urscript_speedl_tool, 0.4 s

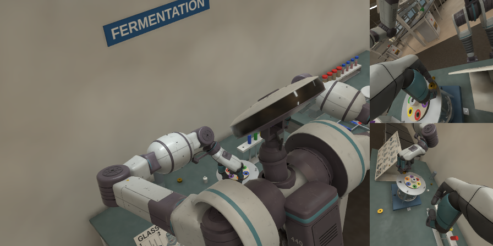R 289 1049 1445, 0 100 0, -100 0 7, 6, tips 24 39 133, 26 77 135, 8 54 93. L 72 1161 1254, 8 99 10, -92 4 38, 10, tips 22 -37 153, 23 -80 154, 9 -55 79. Base. Camera 1378, -7 55 83, 99 12 0

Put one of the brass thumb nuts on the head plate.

speedl(in_tool([0.000, 0.000, 0.000, 0.00, 0.00, 0.00]), a=5) # right
rq_move(242) # right
set_thumb([0.000, 0.000, 0.000]) # right
set_index([0.000, 0.000, 0.000]) # right
set_middle([0.000, 0.000, 0.000]) # right
speedl(in_tool([0.001, 0.000, 0.013, 0.00, 0.00, 0.00]), a=5) # left
rq_move(255) # left
set_thumb([-0.001, -0.003, 0.000]) # left
set_index([0.001, 0.003, 0.000]) # left
set_middle([0.000, 0.000, 0.000]) # left
set_base([0.000, 0.000, 0.000])
